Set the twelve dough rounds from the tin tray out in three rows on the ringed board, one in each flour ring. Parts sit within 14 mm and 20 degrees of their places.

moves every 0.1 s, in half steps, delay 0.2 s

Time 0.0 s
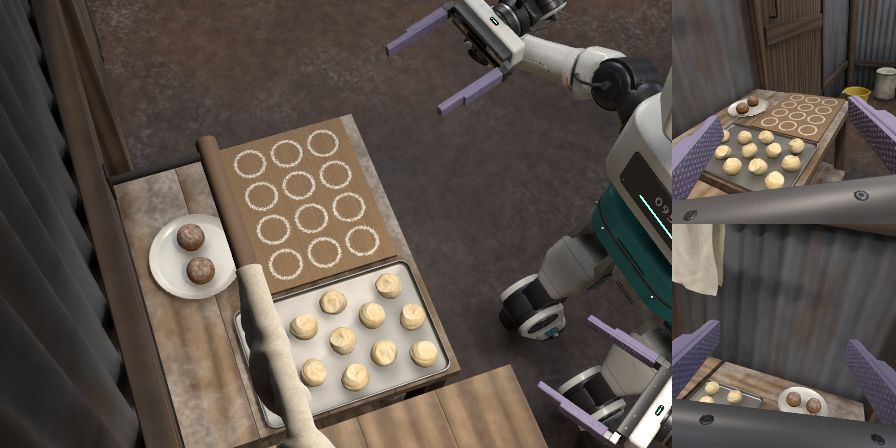C564 R537791460418512444443500582128e586851529 L598831361424513564564494577128e703874323

hold
B505500505
B519500518
B534501533
R491504493 L495504494 B543502541
B541502540
B531501530
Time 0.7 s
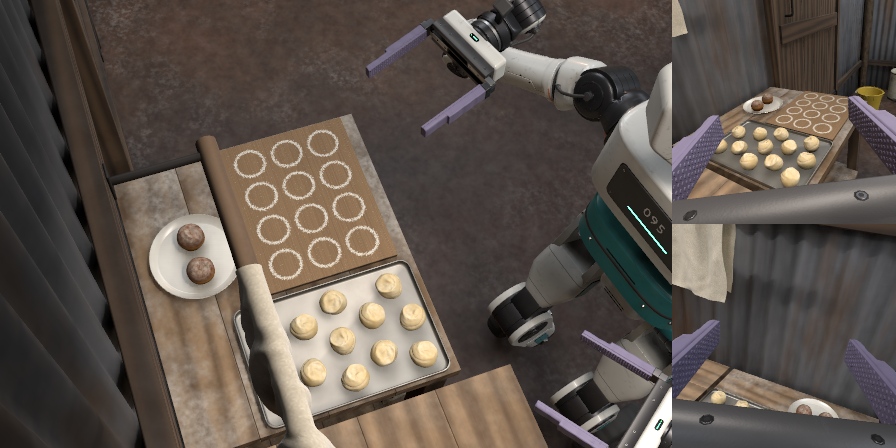C564 R527791446422512438438500578128e574851521 L594831351420513559558494581128e703874321

B514500514
R506498506 L502498504
hold
hold
hold
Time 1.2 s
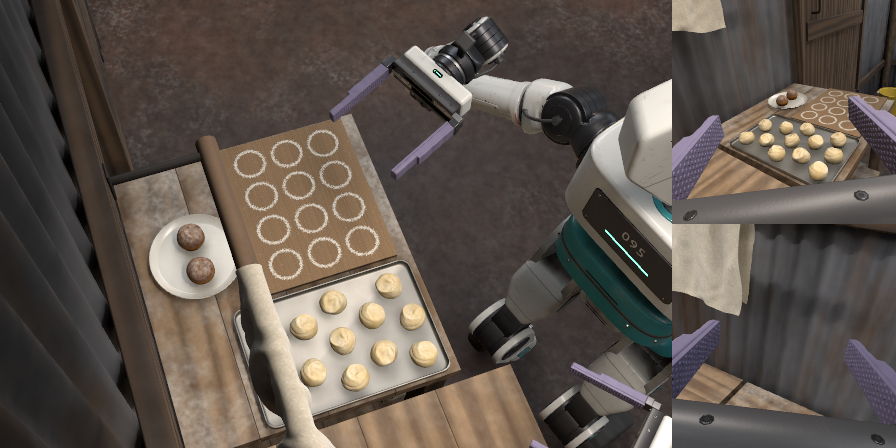C564 R517791429427512433432500574128e555851505 L591832339416513553553494585128e701874317

L498500500
hold
hold
R482524493504502494460
R462548485506506488460
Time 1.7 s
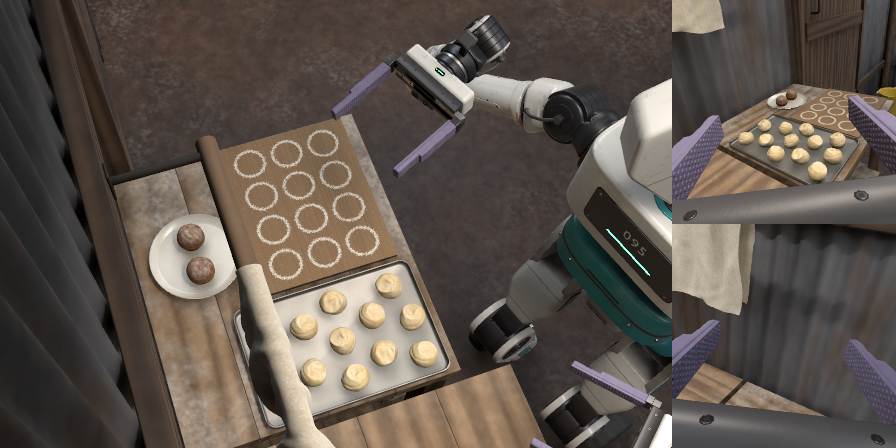C564 R517791430427512433432500574128e555851505 L591831340416513553553494585128e701874317

R451570475511508482460
R447586466513508478500
R455592461515510476460
R467598457515510476462
R485602460515512474500
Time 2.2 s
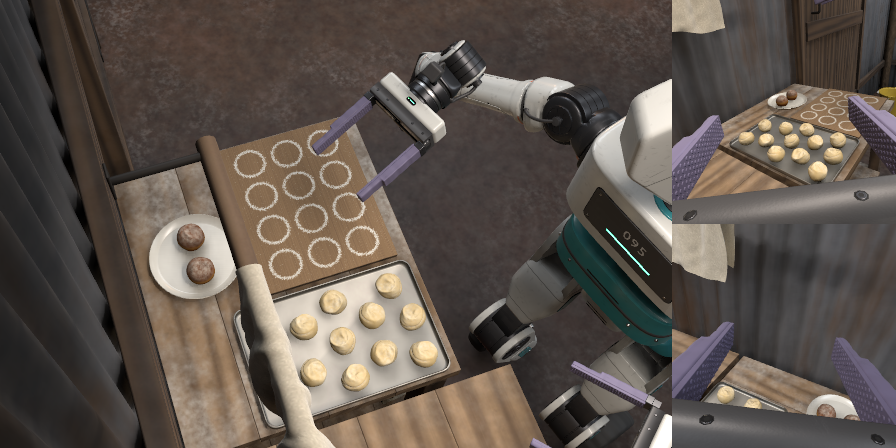C564 R507805424426526438436502577101e557851506 L591831340416513553553494585128e701874317

R503606462517512472500e477488479
R503606464517512472500
R497606464515510472500
R487606464515510472500
R479604463517510472500
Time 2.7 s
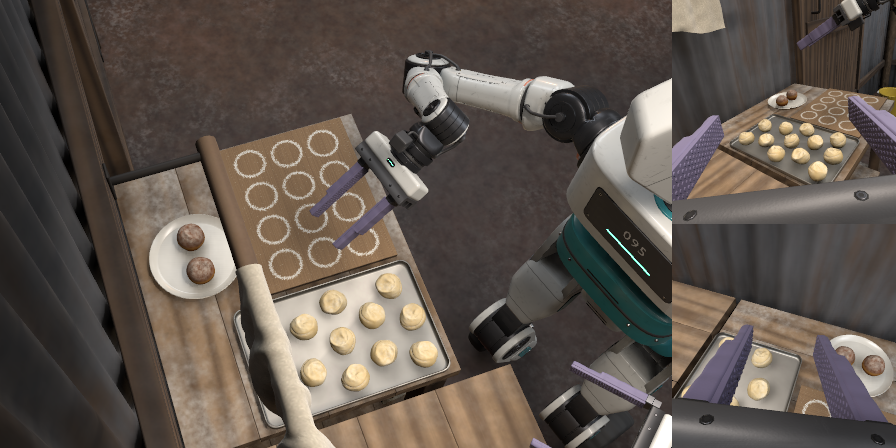C564 R503837412431555454447505585063e552847503 L591831340416513553553494585128e701874317

R475602463517512474500
R475602463517512474500
R477602465515510474500e486508446
R479602467515510474500e487504452
R483604474515512474500
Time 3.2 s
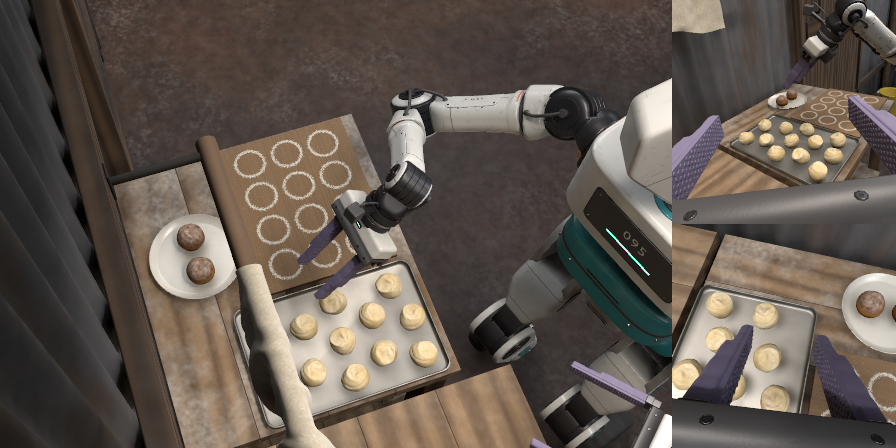C564 R498863403442576469457504590063e547854486 L591831340416513553552494585128e701874317

R487602478513510476500
R492590486508506484500
R496568494504504492500
R498538498
hold
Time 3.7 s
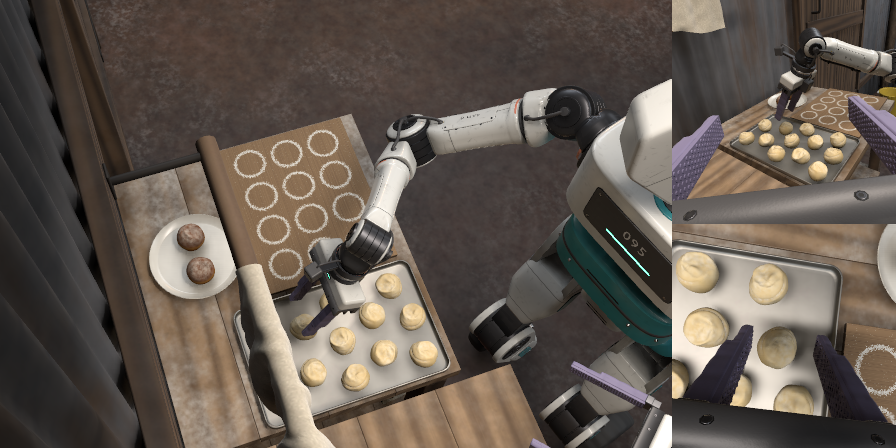C564 R494892396459590486466500594063e545857473 L591831340416513553553494585128e701874317

hold
hold
hold
R500500500
R502520498
R502554496
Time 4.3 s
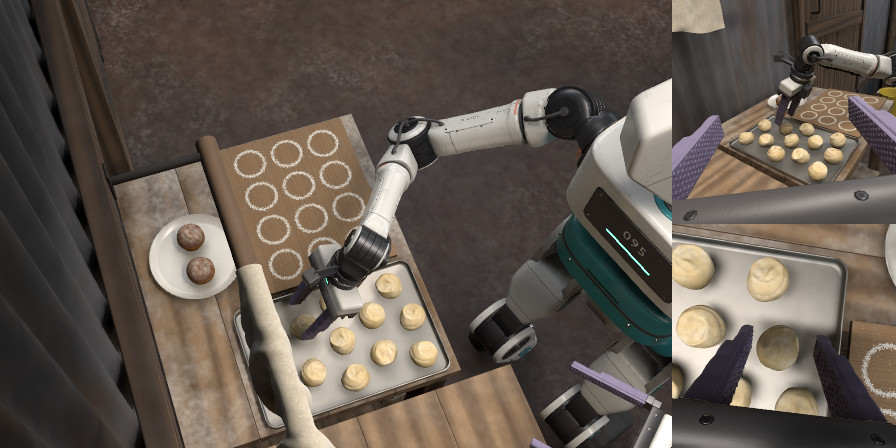C564 R493895396459590486467500594063e546858472 L591831340416513553553494585128e701874317

R504564494500500500480
R502544498
R500518500
R500506500
hold
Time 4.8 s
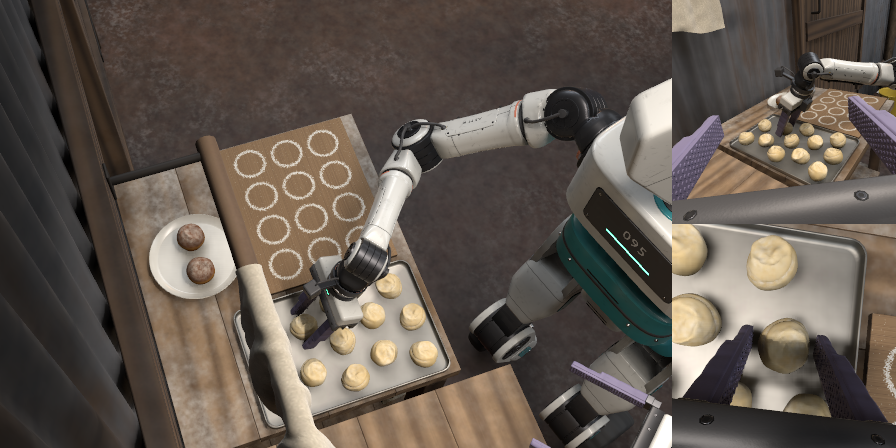C564 R494906395459590486467500594061e549862473 L591831340416513553553494585128e701874317

R500500500500498500497
hold
hold
hold
R500476500
R500448504500502498500
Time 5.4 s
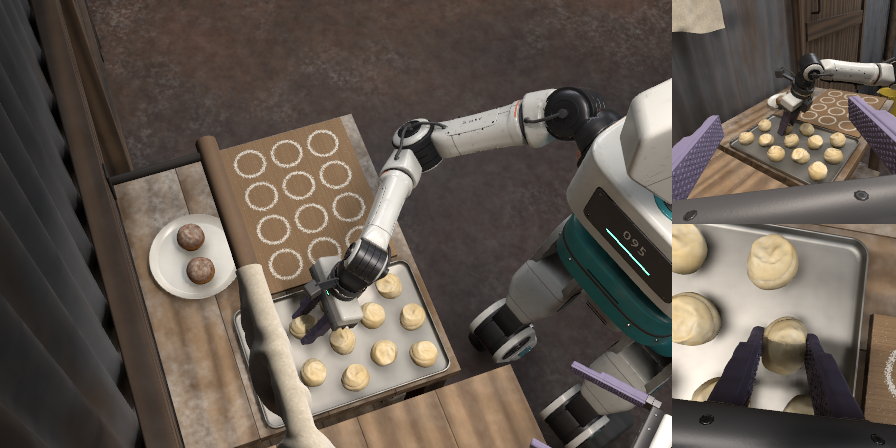C564 R494907395459590485466500594041e549862473 L591831340416513553553494585128e701874317

R493428518
R489428532500500500500
R491454524
R498484508
hold
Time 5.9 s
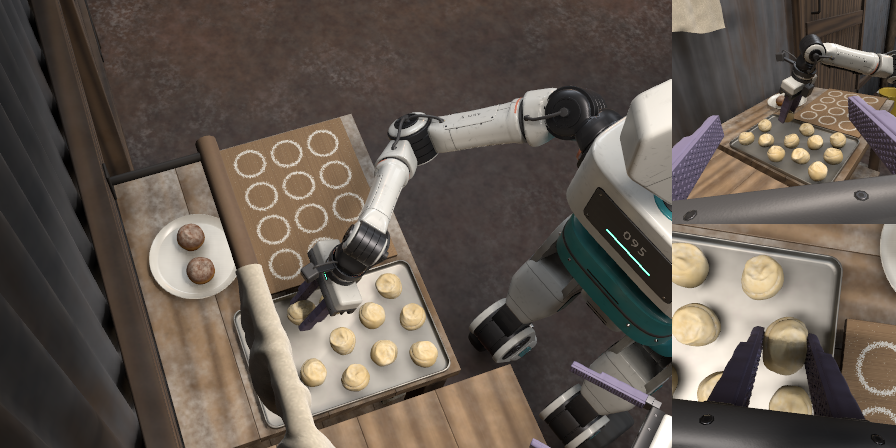C564 R493893399460590485466500594041e546857475 L591831340416513553553494585128e701874317

hold
R489500532500504500500
R478500565500506500500
R471500589500508502500e514492566
R467498599500510502500
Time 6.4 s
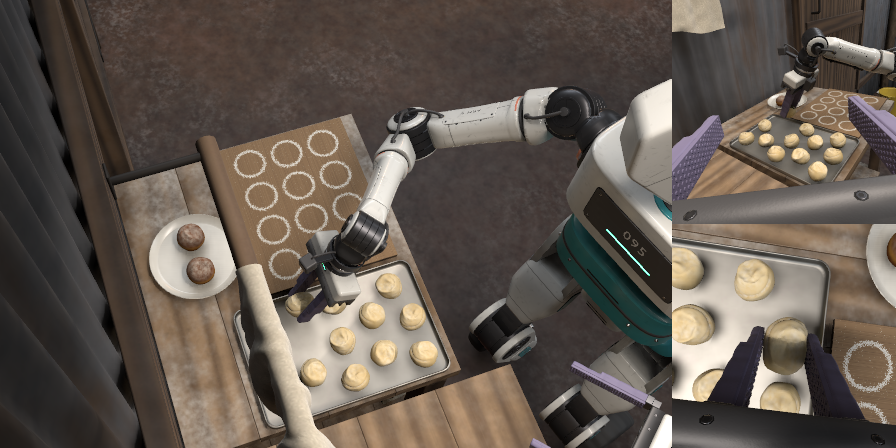C564 R491891403459590486467500595041e546856478 L591831340416513553553494585128e701874317

R465498603500510500500
R463498605500510500500
R465498605500510502500
R465498605500512502500
R465498605500512502500
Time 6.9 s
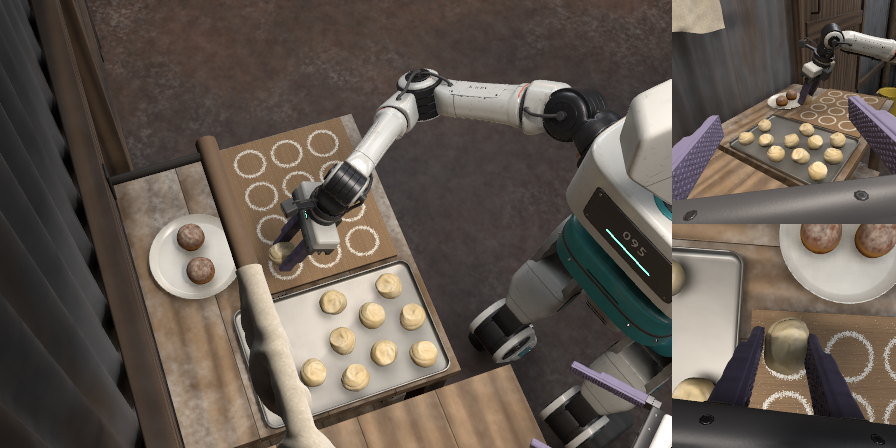C564 R482891430458590489476500597041e550851498 L591831340416513553553494585128e701874317

R465498605500510502500
R467498605500510500500
R467500605500510500500e521456541
R465504605502510502500e521460535
R467512601502510502500
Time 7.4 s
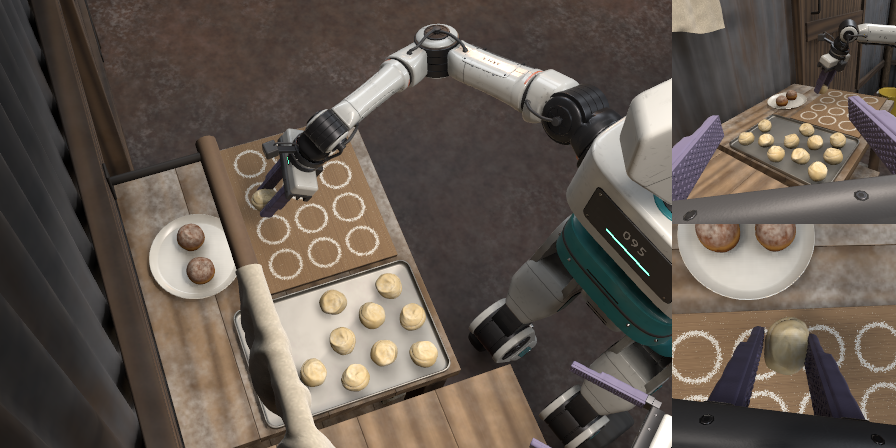C564 R473891459456589493486501599041e557839515 L591831340416513553553494585128e701874317

R469530593500510502500
R474548579500508502500
R485556552
R493552524502502500522
R498534508
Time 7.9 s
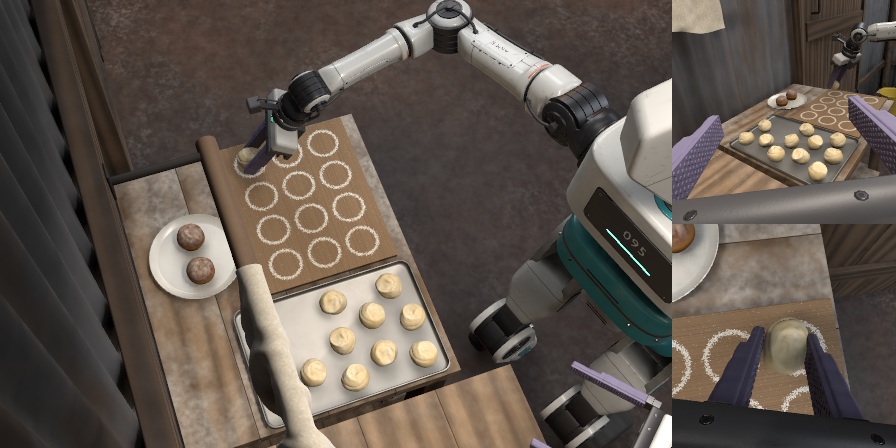C564 R464897485454589497494501600041e562831521 L591831340416513553553494585128e701874317

R500514500
hold
R500502500500500500500
hold
hold
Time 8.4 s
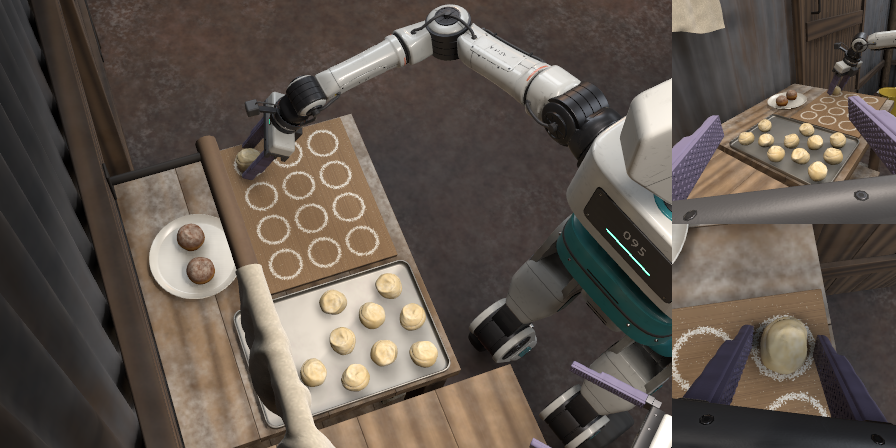C564 R463905488454589498495500600063e562835520 L591831340416513553553494585128e701874317

hold
hold
R504472494
R508444486
R521430463500496498500
R534436437500494498500
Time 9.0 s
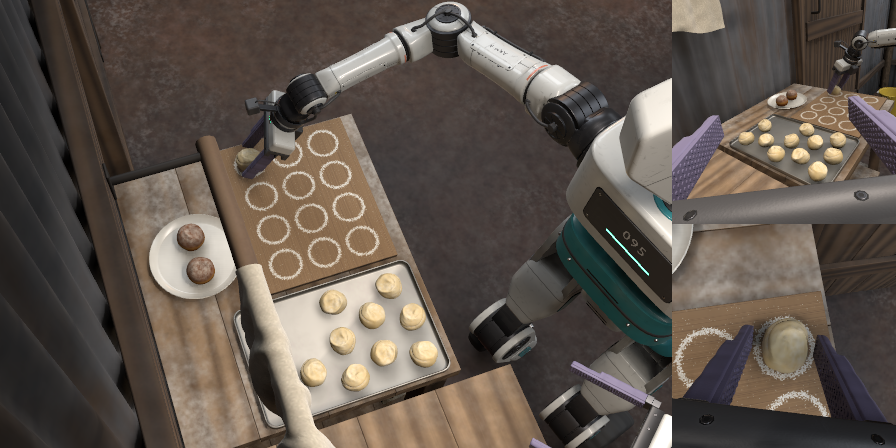C564 R463903487454589498495500600063e562833521 L591831340416513553553494585128e701874317

R544456419500492498500
R553480407500490496500
R555494402500490496500
R553496401500490496500
R555500402500490496500
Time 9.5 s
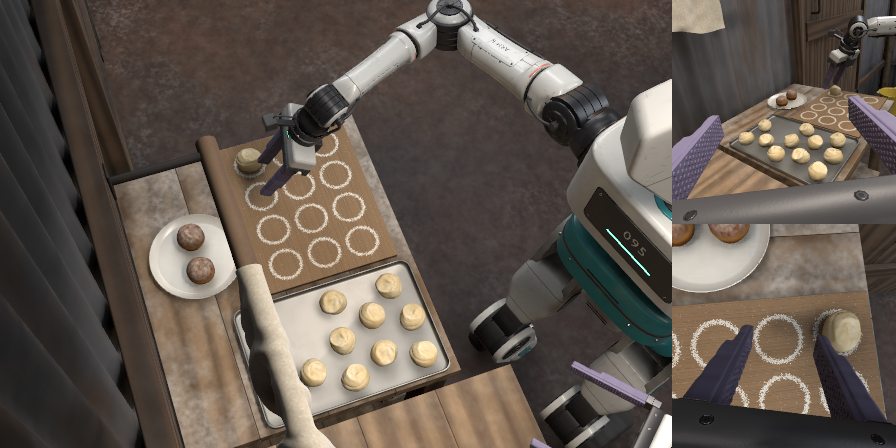C564 R475889467456590495488500599063e561829521 L591831340416513553553494585128e701874317

R555504401500490496500
R555508401500490498500
R553510401498490498500
R553514403498490496500
R555516404500490496500
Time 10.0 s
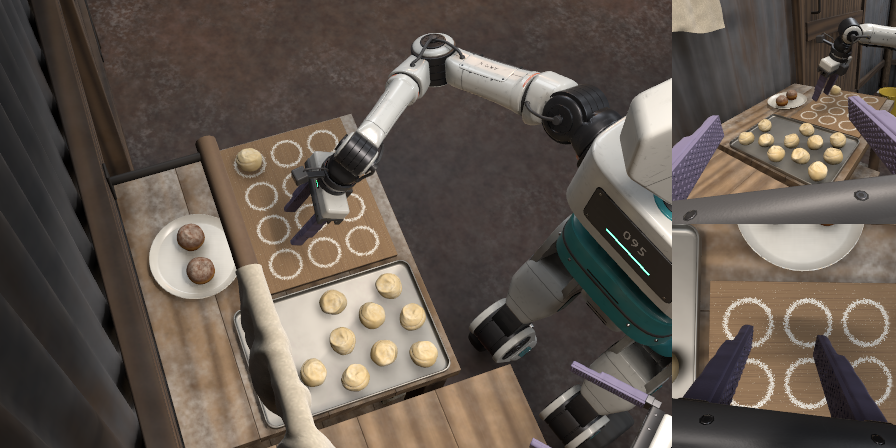C564 R489889443458591492480499598063e556843510 L591831340416513553553494585128e701874317

R555518402500490496500
R553518405500490498500
R544514421500492498500
R534510439
R519506467
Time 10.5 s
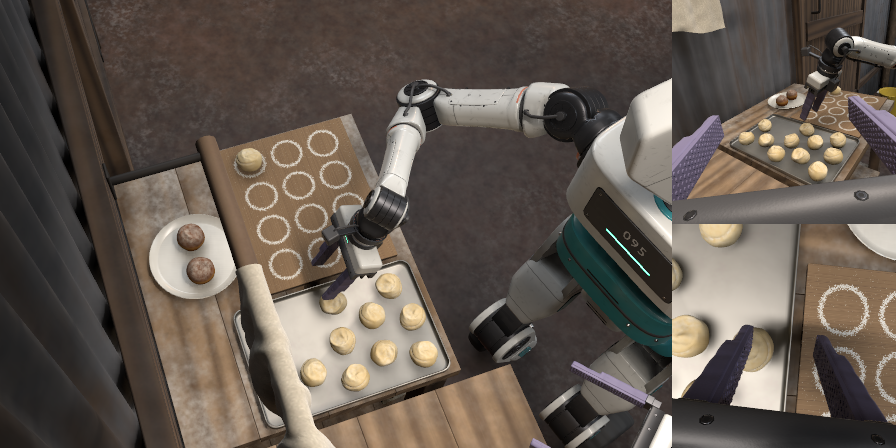C564 R503894416462592489471500596063e550855492 L591831340416513553553494585128e701874317

hold
R500500500
hold
R498506500
R498538500
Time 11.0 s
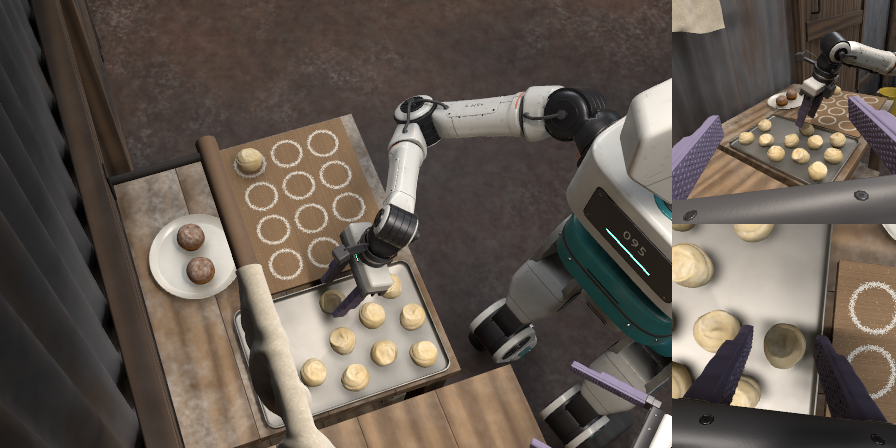C564 R508895408463592488469500595063e549858485 L591831340416513553553494585128e701874317

R500566500500500500480
R502558500
R500530500
R500510500
hold
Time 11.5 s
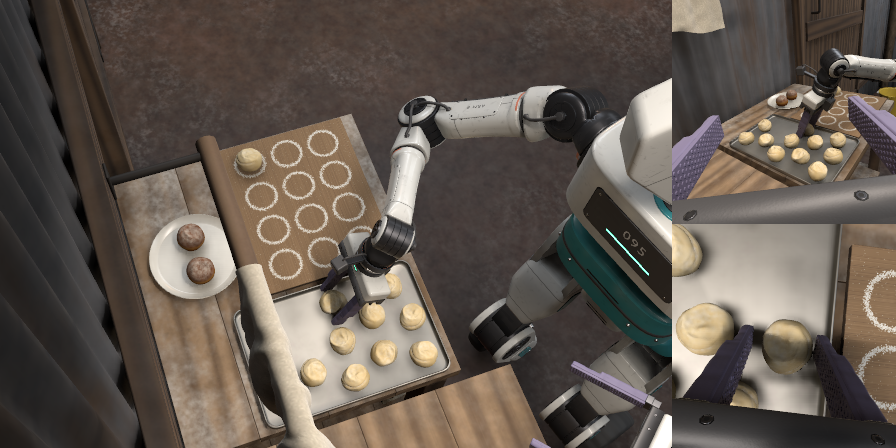C564 R508906408463592488469500595057e552861486 L591831340416513553553494585128e701874317

R502502500500498500497
hold
hold
hold
R498476500
